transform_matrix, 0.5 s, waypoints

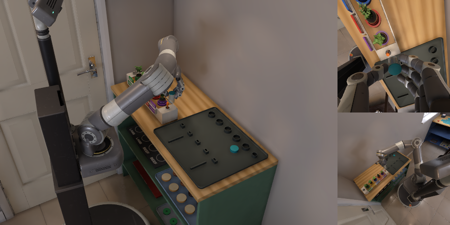R 507 229 196, 5 -2 -100, 96 -27 5, 31, tips 0 -25 175, 30 22 177, 0 29 178, -30 22 176. Base. Camera -47 -1231 1309, 27 73 -62, 94 -35 0
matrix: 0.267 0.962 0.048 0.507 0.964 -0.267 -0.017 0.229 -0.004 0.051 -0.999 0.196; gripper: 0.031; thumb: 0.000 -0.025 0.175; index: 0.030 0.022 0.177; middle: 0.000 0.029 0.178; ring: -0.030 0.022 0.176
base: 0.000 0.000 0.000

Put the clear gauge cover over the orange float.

matrix: 0.317 0.948 0.039 0.491 0.948 -0.316 -0.018 0.247 -0.005 0.043 -0.999 0.187; gripper: 0.016; thumb: 0.000 -0.020 0.173; middle: 0.000 0.019 0.176
